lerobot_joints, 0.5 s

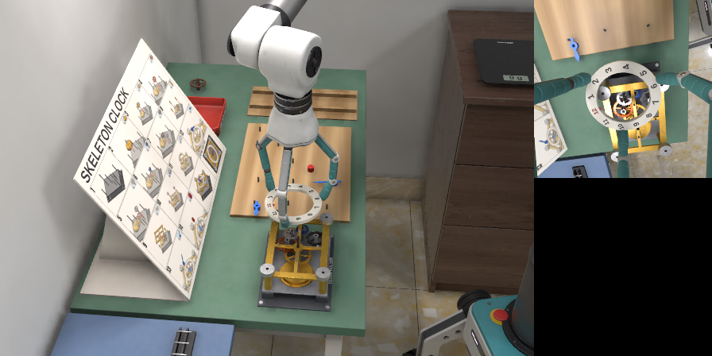R joints 109 16 -115 73 -70 76 106, 600 13 105, -1 0 -100, -59 81 0, 95, tips 0 -53 199, 46 27 199, -47 27 200. Torso joints 306. Base. Camera 770 931 946, -10 -76 -65, -99 15 -2
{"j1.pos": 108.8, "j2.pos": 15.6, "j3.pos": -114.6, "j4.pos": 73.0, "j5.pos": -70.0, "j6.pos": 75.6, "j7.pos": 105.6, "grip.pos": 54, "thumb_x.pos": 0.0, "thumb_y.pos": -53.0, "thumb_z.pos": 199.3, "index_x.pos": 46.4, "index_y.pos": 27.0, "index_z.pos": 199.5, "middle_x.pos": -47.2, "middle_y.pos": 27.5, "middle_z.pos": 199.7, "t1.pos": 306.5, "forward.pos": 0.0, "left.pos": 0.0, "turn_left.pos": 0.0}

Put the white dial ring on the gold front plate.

{"j1.pos": 106.2, "j2.pos": 6.5, "j3.pos": -115.1, "j4.pos": 65.6, "j5.pos": -68.8, "j6.pos": 73.9, "j7.pos": 122.8, "grip.pos": 46, "thumb_x.pos": 0.0, "thumb_y.pos": -45.7, "thumb_z.pos": 199.3, "index_x.pos": 36.4, "index_y.pos": 21.5, "index_z.pos": 198.7, "middle_x.pos": -37.1, "middle_y.pos": 21.8, "middle_z.pos": 198.9, "t1.pos": 306.5, "forward.pos": 0.0, "left.pos": 0.0, "turn_left.pos": 0.0}
